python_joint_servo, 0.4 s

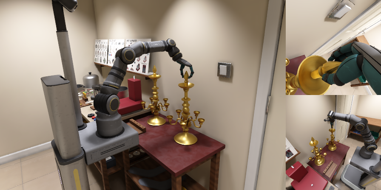R joints -22 30 -24 63 -23 76 71, 576 -36 439, 0 -1 -100, 41 -91 0, 28, tips 12 19 104, 20 59 105, 5 60 105. Torso joints 582. Base. Camera -271 -860 704, 51 80 -31, 83 -55 -6
arm.servo_j([-0.379, 0.519, -0.417, 1.094, -0.408, 1.327, 1.239])
arm.gripper.move(0.028)
arm.move_thumb(0.012, 0.019, 0.104)
arm.move_index(0.020, 0.059, 0.105)
arm.move_middle(0.005, 0.060, 0.105)
torso.move(0.582)
base.move(0.000, 0.000, 0.000)

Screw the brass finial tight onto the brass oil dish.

arm.servo_j([-0.112, 0.258, -0.203, 1.429, -0.083, 0.824, 0.229])
arm.gripper.move(0.035)
arm.move_thumb(0.012, 0.016, 0.104)
arm.move_index(0.020, 0.062, 0.105)
arm.move_middle(0.005, 0.062, 0.105)
